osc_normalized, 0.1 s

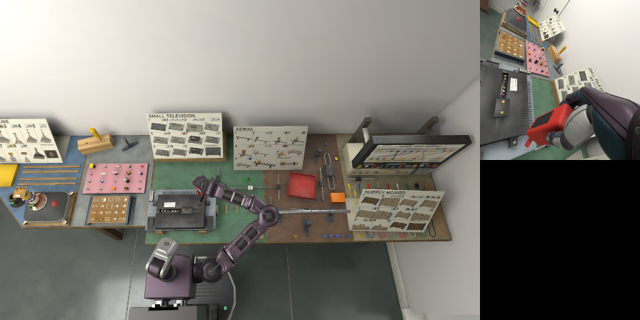R 452 -95 1082, 4 -6 -100, 71 71 -1, 36, tips 12 15 105, 17 64 105, 3 64 105, -11 64 102, -23 59 92. Base. Camera -67 -256 2472, 43 -2 -90, -3 -100 1

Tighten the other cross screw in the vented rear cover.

[0.001, -0.019, -0.047, -0.003, 0.003, -0.004, 0.49, 0.000, 0.000, 0.000, 0.000, 0.000, 0.000, 0.000, 0.000, 0.000, 0.000, 0.000, 0.000, 0.000, 0.000, 0.000, 0.000, 0.000, 0.000]
